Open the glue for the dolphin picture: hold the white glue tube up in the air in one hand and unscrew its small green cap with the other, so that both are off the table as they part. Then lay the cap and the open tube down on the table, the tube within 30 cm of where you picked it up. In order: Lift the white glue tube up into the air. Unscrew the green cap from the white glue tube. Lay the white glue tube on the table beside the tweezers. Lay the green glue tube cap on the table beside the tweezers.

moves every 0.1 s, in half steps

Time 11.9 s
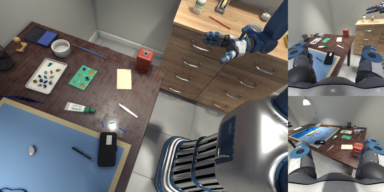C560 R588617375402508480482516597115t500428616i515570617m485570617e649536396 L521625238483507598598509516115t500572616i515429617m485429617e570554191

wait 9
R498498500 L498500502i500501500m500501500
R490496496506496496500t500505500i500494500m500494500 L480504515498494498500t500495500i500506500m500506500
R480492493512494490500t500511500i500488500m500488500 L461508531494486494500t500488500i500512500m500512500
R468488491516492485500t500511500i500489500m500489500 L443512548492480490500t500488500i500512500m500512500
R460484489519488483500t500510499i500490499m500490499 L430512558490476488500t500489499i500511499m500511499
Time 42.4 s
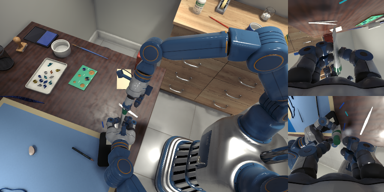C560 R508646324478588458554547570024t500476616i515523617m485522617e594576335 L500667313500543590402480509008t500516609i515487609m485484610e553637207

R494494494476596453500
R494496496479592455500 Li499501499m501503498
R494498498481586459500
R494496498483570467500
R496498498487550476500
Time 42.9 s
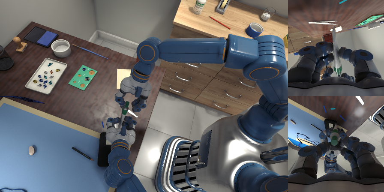C560 R507645323479588458598522495024t500476616i515523617m485522617e592578330 L500667313500543590402480509008t500516609i515486609m485484610e553637207

R498498500494530486500
R500498500498512494500
hold
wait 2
R502500500
hold
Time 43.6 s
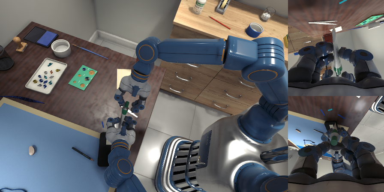C560 R506645323478588458597515482024t500476616i515523617m485522617e592579329 L500667313500543590402480509008t500516609i515486609m485484610e553637207

L502498500
hold
hold
R498502500t500503500i500497500m500497500
R494504502t500505500i500495500m500495500
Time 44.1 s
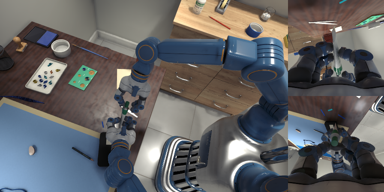C560 R506645323478588458597515482022t500477616i515522617m485521618e591579329 L501667313500543590402480509008t500516609i515486609m485484610e553637207

R494504502t500505500m500495500
R494504502t500505500i500495500m500494500
Rt500505500i500495500m500494500
Rt500505500i500495500m500494501 Li500502500
Rt500506499i500493501m500493502
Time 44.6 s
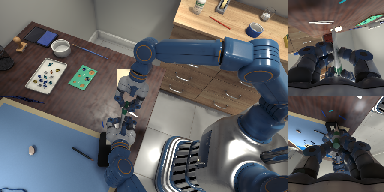C560 R505646323479588458597515482009t500484616i515516618m485514619e590581329 L501667313500543590402480509008t500516609i515486610m485484610e553637207

Rt500506500i500493502m500492501
Rt500500499i500497501
Rt500501499i499497498
R500500500t500504497i498494496m500497498
Rt500507496i498493496m500497497
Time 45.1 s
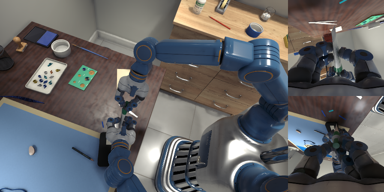C560 R505646323479588458597515482003t500485616i516514620m485507619e590581329 L501667313499543590402480509008t500516609i515486610m485484610e553637207

Rt500508496i498492496m500496497
Rm500498498
R502498500500494504500t500505498m500502500
R502498500504480512500t500504498i497493497m500504501
R504500500509462520500t500503498m500505501e504496500
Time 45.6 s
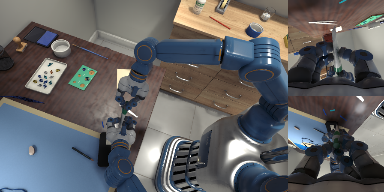C560 R505646323478588458598519489000t500487616i517514620m485502617e590580330 L501667313500543590402480509008t500516609i515486610m485484610e553637207

R506500500513446526500t500503498
R506500500517432531500i496493497
R506500502519422537500m500505502
R506502504519416541500t500503499
R506500504521414541500i497494497
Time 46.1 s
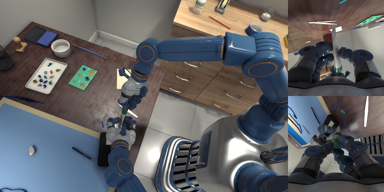C560 R506646324478588458573543553000t500486616i517514620m485503617e592579333 L501667313500543590402480509008t500516609i515486610m485484610e553637207

R504502504521414541500m500505501
R504502504521414541500m500504501
R504502506521414541500m500504501
R502502506519414541500m500504501
R500502506519414541500m500504501
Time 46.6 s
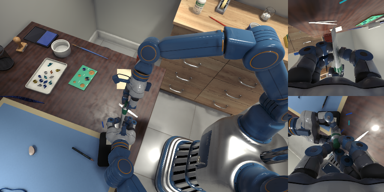C560 R507647325478588458483539590000t500486616i516514620m485503617e593578339 L501667313500543590402480509008t500516609i515486610m485484610e553637207

R498502508521414541500
R498500506521414541500
R498500504521414541500 Lt500496497i501502498m500502499
R496500504521414541500
R494500504521414541500
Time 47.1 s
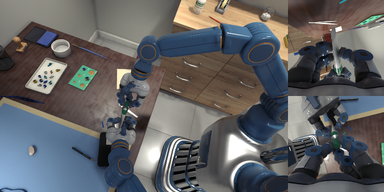C560 R506647326478588458417506556000t500486616i516514620m485503617e593580346 L501667313500543590402480509008t500516608i515486610m485484610e553637207

R494500504521414541500
R494498502521414539500
R496496500519414539500
R494498498519414541500
R494498498521414541500
